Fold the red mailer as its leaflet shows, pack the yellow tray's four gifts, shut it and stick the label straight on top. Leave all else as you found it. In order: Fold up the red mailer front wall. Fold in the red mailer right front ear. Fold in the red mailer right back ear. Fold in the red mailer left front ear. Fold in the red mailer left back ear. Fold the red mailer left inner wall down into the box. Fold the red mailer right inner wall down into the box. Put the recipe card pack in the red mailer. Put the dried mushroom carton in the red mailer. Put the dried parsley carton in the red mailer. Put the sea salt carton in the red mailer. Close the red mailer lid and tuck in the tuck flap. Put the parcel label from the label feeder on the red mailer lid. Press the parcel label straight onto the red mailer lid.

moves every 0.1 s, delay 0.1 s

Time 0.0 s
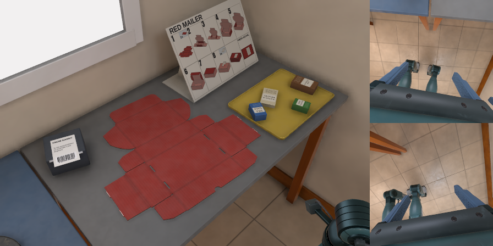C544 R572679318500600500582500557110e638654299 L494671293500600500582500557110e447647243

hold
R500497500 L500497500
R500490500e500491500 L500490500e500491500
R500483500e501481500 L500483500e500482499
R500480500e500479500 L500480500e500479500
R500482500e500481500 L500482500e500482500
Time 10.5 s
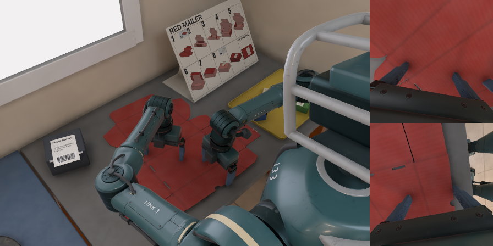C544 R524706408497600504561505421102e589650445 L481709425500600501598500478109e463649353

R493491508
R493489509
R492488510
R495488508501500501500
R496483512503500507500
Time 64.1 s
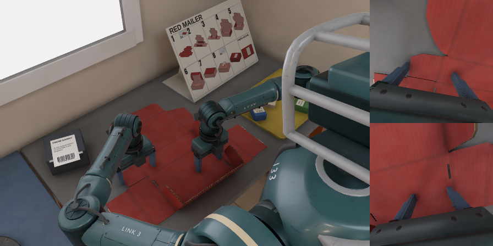C544 R518707417500600500578500562076e587647446 L461709407501600501578498562103e449648333

L509488507
L510488508
L512488509
L514487510502501496490
L518483513505501493500
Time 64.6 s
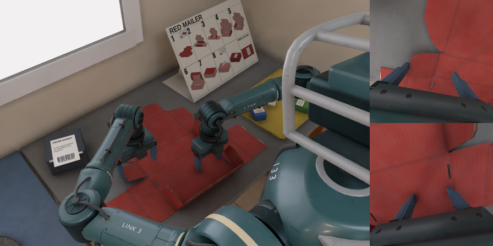C544 R518707417500600500578500562076e587647446 L463701408500600501578499562104e450645335

L522480516508500489500
L526487519510501487481
L524498517509501487468
L522509516508501487500
L518518513507501487473
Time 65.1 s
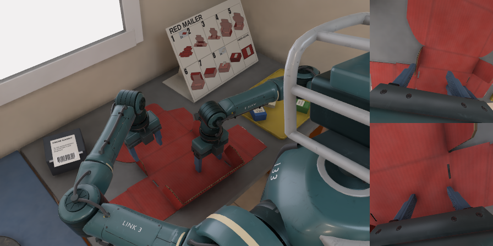C544 R518707417499600500578500562076e587647445 L474690417517597515577478560058e450644336

L514526510506500490500
R501517501 L511530508504499493500e502515497
L512526511503500496500
L511528510
L506521507
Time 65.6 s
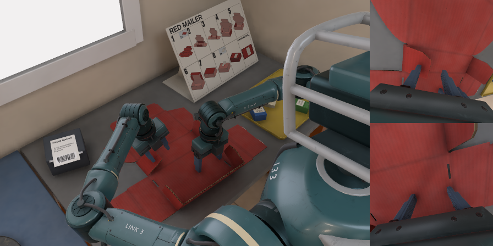C544 R518707417500600500578500562076e587647446 L480704421524595519575469559050e453652337

hold
hold
L492492495498500503491
L485483488495500506481
L480483485493500508500
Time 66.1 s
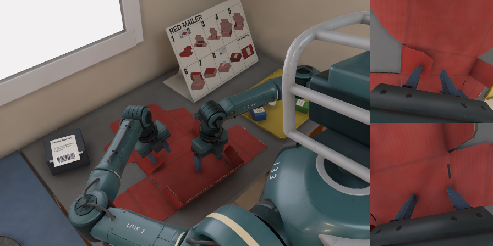C544 R518707417499600500578500562076e587647446 L477701418520597516576475560037e452650337

L479489485492500509485
L477497489491500507500
L477504494490501505489
L477509499488501504500
L479510502488500503500
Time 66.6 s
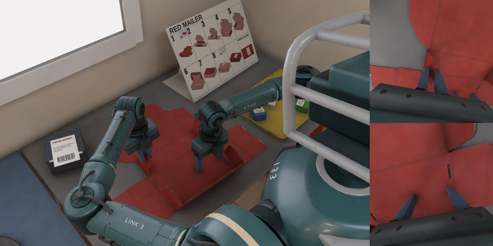C544 R518707417499600500578500562076e587647446 L465699413508600498579495562012e453645340

L486509502492500502497
hold
L499501501500500500500
hold
hold
